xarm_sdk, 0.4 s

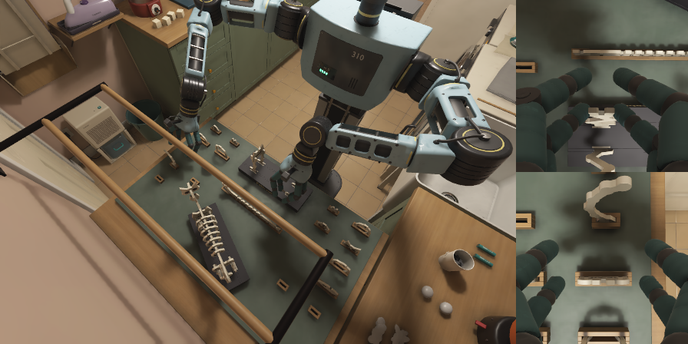R 556 -336 958, 50 1 -87, 1 -100 0, 71, tips 19 -44 131, 19 43 131, -19 43 131, -19 -43 131. L 502 78 1023, 46 0 -89, 0 -100 0, 17, tips 19 17 131, 19 -16 131, -19 -18 132, -19 18 132. Base. Camera 778 194 1661, -39 -30 -87, -63 78 1
right.set_servo_cartesian([555.9, -335.6, 958.5, -179.8, -30.1, 0.3])
right.set_gripper_position(539)
right.move_thumb(18.6, -43.6, 131.2)
right.move_index(18.6, 43.3, 131.2)
right.move_middle(-18.6, 43.4, 131.2)
right.move_ring(-18.6, -43.3, 131.2)
left.set_servo_cartesian([502.3, 78.0, 1022.7, 179.8, -27.3, 0.3])
left.set_gripper_position(127)
left.move_thumb(18.6, 16.7, 131.0)
left.move_index(18.6, -16.2, 131.1)
left.move_middle(-18.6, -18.2, 131.9)
left.move_ring(-18.6, 17.5, 131.5)
base.move(0.0, 0.0, 0.0)

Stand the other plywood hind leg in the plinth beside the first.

right.set_servo_cartesian([555.7, -335.6, 958.5, -179.8, -30.1, 0.3])
right.move_thumb(18.6, -43.8, 131.2)
right.move_index(18.6, 43.2, 131.2)
right.move_middle(-18.6, 43.8, 131.2)
right.move_ring(-18.6, -43.5, 131.2)
left.set_servo_cartesian([491.4, 77.8, 1024.7, 179.9, -35.2, 0.2])
left.set_gripper_position(131)
left.move_thumb(18.6, 16.9, 131.0)
left.move_index(18.6, -16.5, 130.9)
left.move_middle(-18.6, -0.2, 124.9)
left.move_ring(-18.6, 1.5, 124.5)
